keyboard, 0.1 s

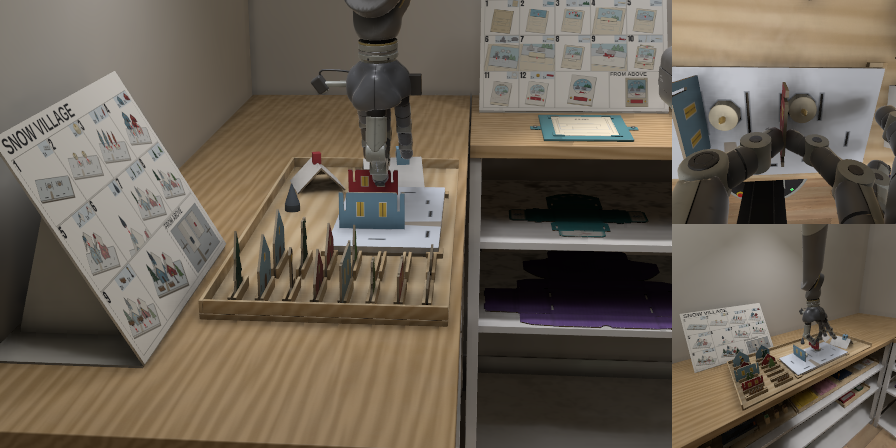R 61 443 1651, 2 100 7, 16 -8 98, 0, tips 0 -11 174, 30 95 176, 0 8 177, -30 101 174. Base. Camera 531, -1 31 95, 100 2 0

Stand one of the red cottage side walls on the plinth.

> f3 q1
